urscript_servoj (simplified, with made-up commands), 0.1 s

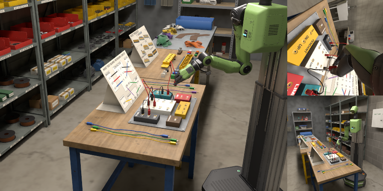R joints -19 7 130 -55 -50, 427 -220 961, 47 -53 -70, 76 65 1, 3, tips 15 33 125, 16 55 127, 7 45 63, -10 43 56. Torso joints 818. Base. Camera 1140 1506 1676, -26 -88 -40, -96 28 1
servoj([-0.3315, 0.1281, 2.2730, -0.9566, -0.8812])
rq_move(247)
set_thumb([0.015, 0.033, 0.125])
set_index([0.016, 0.055, 0.127])
set_middle([0.007, 0.045, 0.063])
set_ring([-0.010, 0.043, 0.056])
set_torso([0.818])
set_base([0.000, 0.000, 0.0000])

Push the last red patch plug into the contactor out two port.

servoj([-0.2692, 0.1456, 2.1563, -0.8134, -0.7722])
rq_move(255)
set_thumb([0.016, 0.048, 0.120])
set_index([0.019, 0.039, 0.121])
set_middle([0.007, 0.045, 0.062])
set_base([0.000, 0.000, 0.0002])
